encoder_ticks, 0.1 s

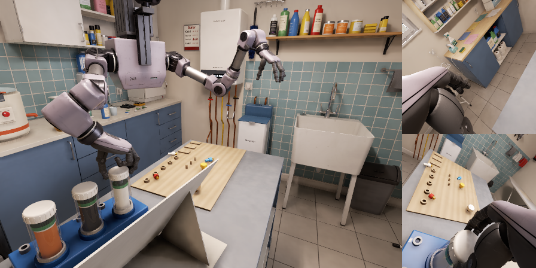R joints 65 16 36 45 -107 -94, 633 -343 185, 0 0 -100, 1 100 0, 53, tips 16 10 124, 23 78 126, 5 78 126, -11 40 66, -27 37 60. L joints 57 26 95 27 -115 2, 592 425 424, 0 0 -100, -100 0 0, 96, tips 15 12 123, 26 -105 124, 5 -106 125, -16 -106 122, -40 -102 103. Torso joints 795. Base. Camera 1208 -492 496, -74 59 -33, 62 78 1
2788,2236,2454,2555,831,983,53,16,10,124,23,78,126,5,78,126,-11,40,66,-27,37,60,2701,2347,3129,2358,741,2075,96,15,12,123,26,-105,124,5,-106,125,-16,-106,122,-40,-102,103,795,0,0,2048

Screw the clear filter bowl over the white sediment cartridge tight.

2787,2236,2456,2554,830,986,38,16,16,124,23,76,126,5,75,125,-11,40,66,-27,37,60,2701,2348,3129,2358,741,2076,96,15,12,123,26,-105,124,5,-106,125,-16,-106,122,-40,-102,103,795,0,0,2048
